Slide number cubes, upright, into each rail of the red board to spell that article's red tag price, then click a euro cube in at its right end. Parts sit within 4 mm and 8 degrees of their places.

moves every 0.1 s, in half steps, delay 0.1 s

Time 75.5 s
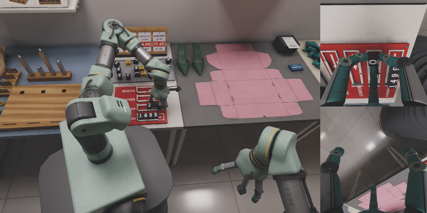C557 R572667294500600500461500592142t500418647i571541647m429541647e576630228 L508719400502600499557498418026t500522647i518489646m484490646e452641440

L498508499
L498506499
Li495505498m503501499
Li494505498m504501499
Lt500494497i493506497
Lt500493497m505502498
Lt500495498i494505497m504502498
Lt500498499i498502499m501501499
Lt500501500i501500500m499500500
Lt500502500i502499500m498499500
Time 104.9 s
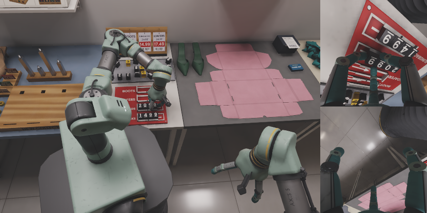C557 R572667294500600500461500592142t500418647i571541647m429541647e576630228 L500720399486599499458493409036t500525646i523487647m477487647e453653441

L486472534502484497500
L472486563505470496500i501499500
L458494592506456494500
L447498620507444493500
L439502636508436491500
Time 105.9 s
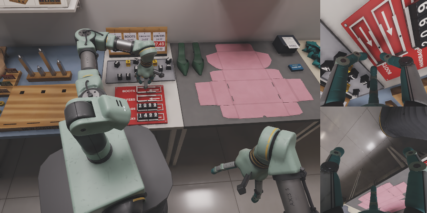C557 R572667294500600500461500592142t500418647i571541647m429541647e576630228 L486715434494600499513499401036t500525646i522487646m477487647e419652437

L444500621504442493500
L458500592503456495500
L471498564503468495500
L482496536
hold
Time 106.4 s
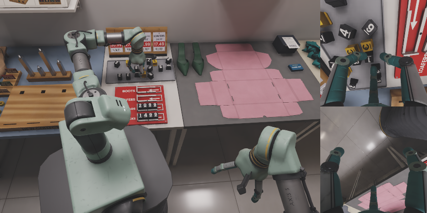C557 R572667294500600500461500592142t500418647i571541647m429541647e576630228 L476716457499600499547500412036t500525646i523487646m477487647e410652434

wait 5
L500496496
hold
hold
hold
L501514498
L501530498500502500500
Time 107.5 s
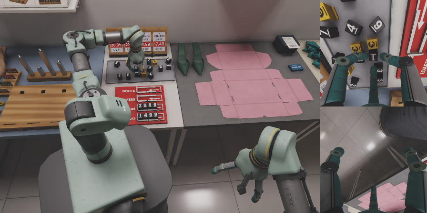C557 R572667294500600500461500592142t500418647i571541647m429541647e576630228 L475716459500600500550500414036t500525646i523487646m477487647e409652433

L499540497
L498536499
L498522499
hold
Li500499501
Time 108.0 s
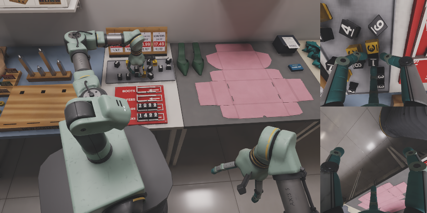C557 R572667294500600500461500592142t500418647i571541647m429541647e576630228 L475722459500600500550500413036t500525646i522488646m477487647e410652434

hold
hold
hold
Lt500496500i495503500m504502500
hold
Li495503500m504502500
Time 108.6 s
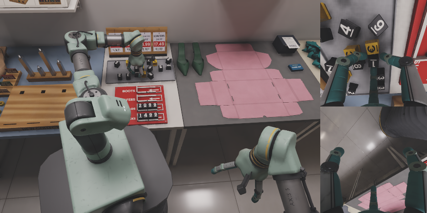C557 R572667294500600500461500592142t500418647i571541647m429541647e576630228 L475722459500600500550500413035t500525646i522487647m478487647e410652434

Li499501500m502501500
Lt500498499i495503498m504502498
Lt500494498i491505496m509505496
L499484497
L499458497t500494498i491505496
L505440489500508500500
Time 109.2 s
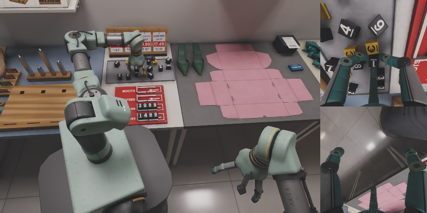C557 R572667294500600500461500592142t500418647i571541647m429541647e576630228 L475722459500600500550500413028t500522646i518490647m481489646e410652434

L513436475500522500500m507504497
L531448451500544500500
L553462425498570499500
L572478399498594499500
L585488379498614499500
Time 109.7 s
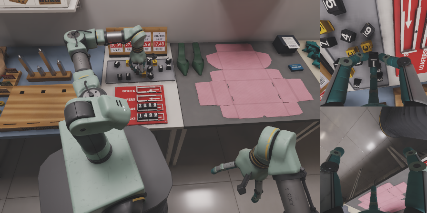C557 R572667294500600500461500592142t500418647i571541647m429541647e576630227 L479713454500600500533500406028t500522646i518490647m481489646e411652434

L593496367498626499500
Re501500503 L597498360497634498500e605492529
L592500364497628498500
L584500376497618498500
L568498398498596499500
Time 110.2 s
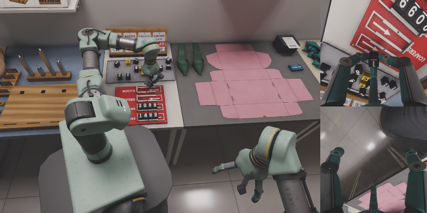C557 R572667294500600500461500592142t500418647i571541647m429541647e576630228 L497712430500600498455499411028t500522646i518490647m481489646e427651439

L550498423498572499500
L532498450498546499500
hold
L506498487498510499500
hold
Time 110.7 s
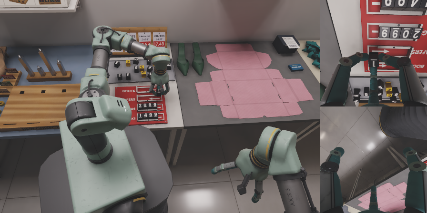C557 R572667294500600500461500592142t500418647i571541647m429541647e576630228 L507712415499600498419498442028t500522646i518490647m481489646e441650441

hold
hold
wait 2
L499512497502498501500
L499528497502496501500
L499538497503496502500
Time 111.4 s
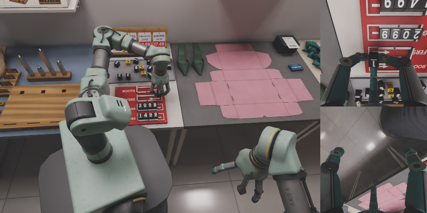C557 R572667294500600500461500592142t500418647i571541647m429541647e576630228 L507713415500600497418498443028t500522646i518490647m481489646e441650441

L498538496
L498526496
L495514497
L497510498
L498510499
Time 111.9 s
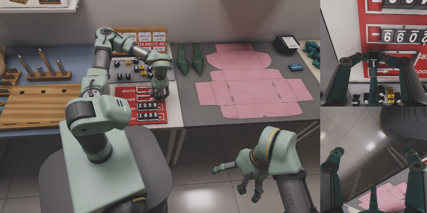C557 R572667294500600500461500592142t500418647i571541647m429541647e576630228 L507719415499600498419498441028t500522646i518490647m481489646e443652441

hold
hold
L499500497
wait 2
Lt500495498i494504497m505504498
Lt500498499i498501499m502501499
Lt500501500i501500500m499500500
Lt500502500i502499500m498499500
Lt500503500i503498500m498498500
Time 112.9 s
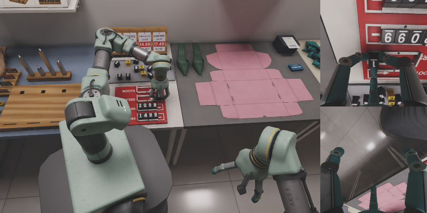C557 R572667294500600500461500592142t500418647i571541647m429541647e576630228 L507721415499600498419498441030t500523646i520489647m479489646e443652441

Li502499500
Li503498500m499499500
hold
L498494499i501499500
L498480499
L498464499500498500500
L498464499501486503500
L500472500502468508500
